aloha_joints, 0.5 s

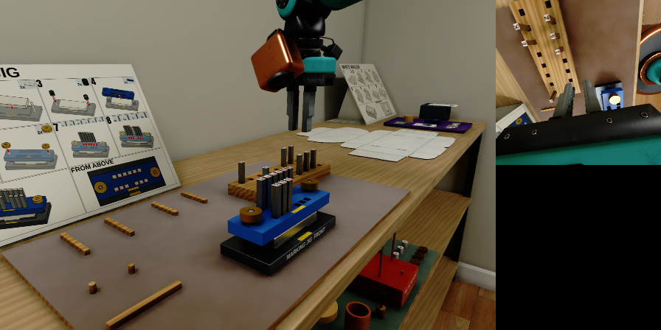R joints 28 2 93 1 85 -117, 606 -289 152, 0 1 -100, -100 2 0, 19. Camera 288 272 258, 60 -75 -28, -79 -62 -1
[0.492, 0.032, 1.630, 0.011, 1.481, -2.044, 0.17]

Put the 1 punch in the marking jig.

[0.547, 0.129, 1.629, 0.001, 1.379, -2.098, 0.17]
